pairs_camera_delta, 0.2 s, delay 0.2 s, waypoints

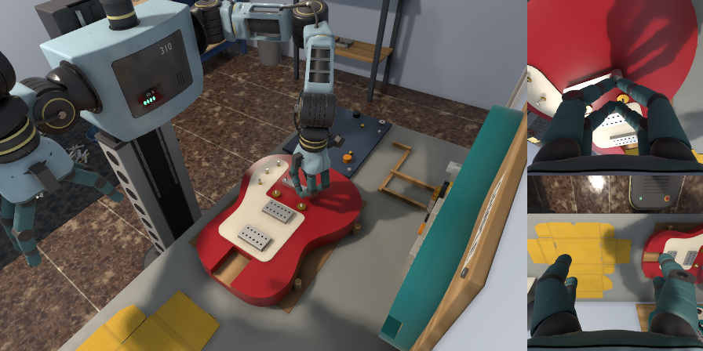R -278 61 482, 7 70 71, 60 -60 53, 112, tips 19 -66 131, 19 66 131, -19 66 131, -19 -66 131. L 106 33 812, 0 74 67, 53 57 -63, 2, tips 19 10 131, 19 -8 131, -19 -5 131, -19 5 131. Base. Camera 684, -7 -71 -71

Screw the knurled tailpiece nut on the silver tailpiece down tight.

R: position x=+1 y=+0 z=+0 thumb thumb_x=+0 thumb_y=+0 thumb_z=+0 index index_x=+0 index_y=+0 index_z=+0 middle middle_x=+0 middle_y=+0 middle_z=+0 ring ring_x=+0 ring_y=+0 ring_z=+0 | L: position x=-1 y=-10 z=+16 rotation rx=+4.4 ry=+43.4 rz=+43.5 grip=-2 thumb thumb_x=+0 thumb_y=-13 thumb_z=-6 index index_x=+0 index_y=+20 index_z=-10 middle middle_x=+0 middle_y=+19 middle_z=-10 ring ring_x=+0 ring_y=-19 ring_z=-10 | base forward=+1 left=+0 turn_left=+0.0
